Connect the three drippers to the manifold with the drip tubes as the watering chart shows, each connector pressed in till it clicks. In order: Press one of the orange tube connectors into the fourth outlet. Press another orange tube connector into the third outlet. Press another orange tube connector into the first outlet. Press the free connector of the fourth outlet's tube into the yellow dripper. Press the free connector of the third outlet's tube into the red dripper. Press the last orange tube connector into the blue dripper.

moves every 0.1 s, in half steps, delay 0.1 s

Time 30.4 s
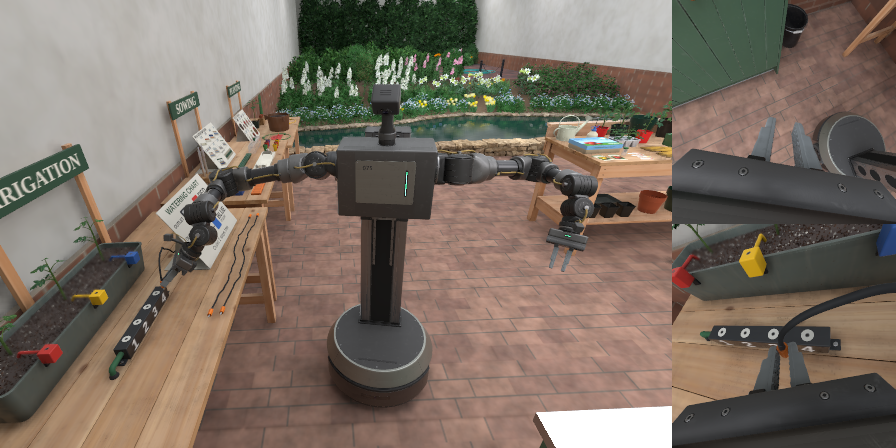C529 R344686481433567467464509593014e384630566 L680684485466582454420500559024e695627578

R494504497510498504500
hold
R501500501500500500500
R501500501
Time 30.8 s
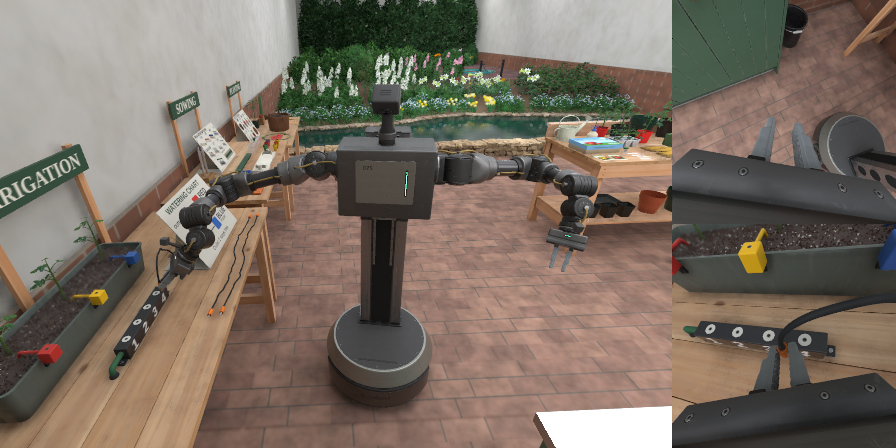C529 R342688480431568473463500593014e385634562 L680684485466582454420500559024e695627578

hold
hold
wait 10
R479504511
R461508519
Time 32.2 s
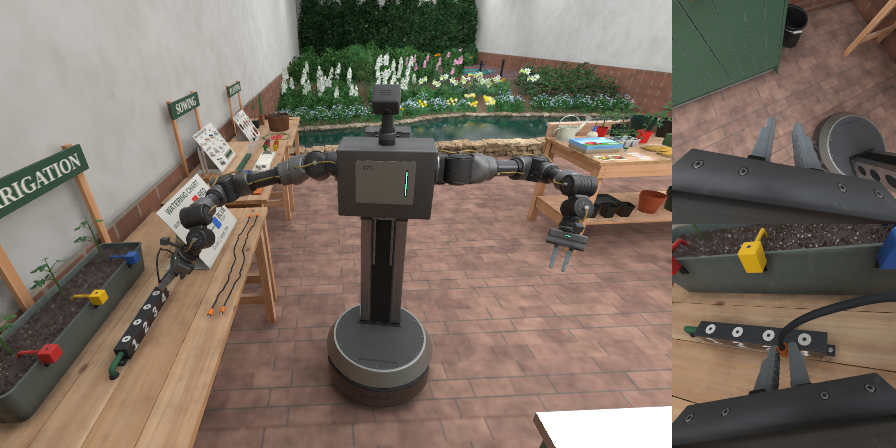C529 R342688480431567473463500593014e385634563 L680684485466582454420500559024e695627578

R454512523501500501500
R463516520
R472518516
R482520511
